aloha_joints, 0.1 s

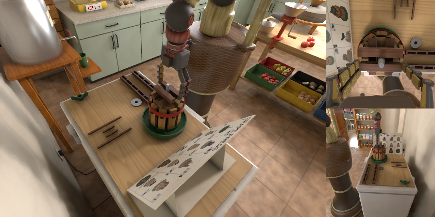R joints -32 7 42 97 0 34 15, 444 262 221, -1 -1 -100, 30 -96 0, 110. Torso joints 402. Base. Camera 746 709 674, -35 -58 -73, -88 46 6
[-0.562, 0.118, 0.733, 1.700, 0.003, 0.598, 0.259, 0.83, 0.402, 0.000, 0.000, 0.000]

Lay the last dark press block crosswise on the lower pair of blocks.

[-0.563, 0.113, 0.737, 1.705, 0.000, 0.588, 0.263, 0.91, 0.402, 0.000, 0.000, 0.000]
